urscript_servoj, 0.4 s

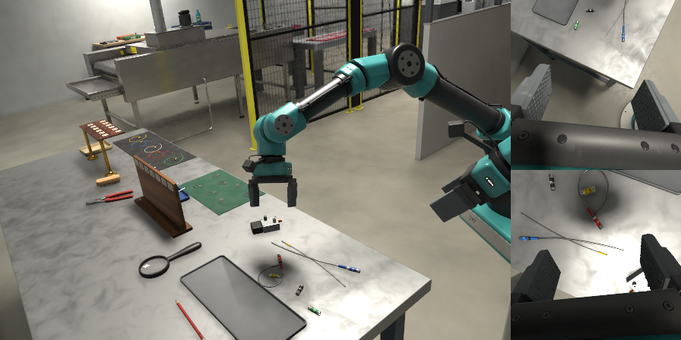R joints -14 52 62 5 58 -50, 782 -65 158, 12 44 -89, 88 -46 -11, 94. L joints -11 -2 132 -7 11 147, 488 236 282, 62 -36 -69, -63 -75 -18, 94. Camera 855 826 673, -4 -91 -42, -99 9 -11
servoj([-0.2494, 0.9069, 1.0877, 0.0876, 1.0098, -0.8775]) # right
rq_move(0) # right
servoj([-0.1987, -0.0316, 2.2953, -0.1282, 0.1953, 2.5594]) # left
rq_move(0) # left

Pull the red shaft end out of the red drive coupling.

servoj([-0.2820, 0.9829, 1.0023, -0.0437, 1.1281, -1.1029]) # right
servoj([-0.1986, -0.0314, 2.2945, -0.1238, 0.1958, 2.5552]) # left
